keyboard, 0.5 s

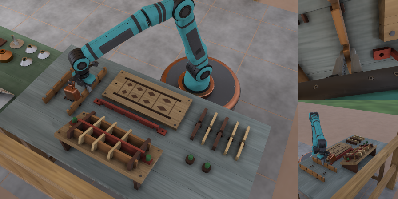R -334 1142 897, 0 100 0, 88 0 -48, 12. Camera 1175, 0 81 59, 100 0 0

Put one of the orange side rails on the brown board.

> d11 r43 w6 q2 x12
